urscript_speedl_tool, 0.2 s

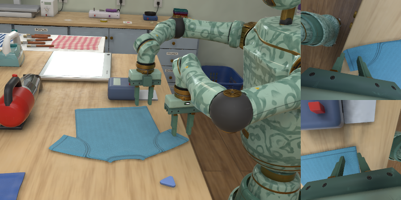R 5 516 1177, 0 100 0, 97 0 26, 38. L 129 518 967, 1 100 0, -96 1 -26, 38. Base. Camera 1433, 2 40 92, 100 -6 0

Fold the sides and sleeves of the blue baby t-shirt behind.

speedl(in_tool([0.000, -0.007, 0.008, 0.00, 0.00, 0.13]), a=5) # right
rq_move(171) # right
speedl(in_tool([-0.013, -0.013, 0.010, 0.00, 0.00, 0.13]), a=5) # left
rq_move(170) # left
set_base([0.000, 0.000, 0.00])
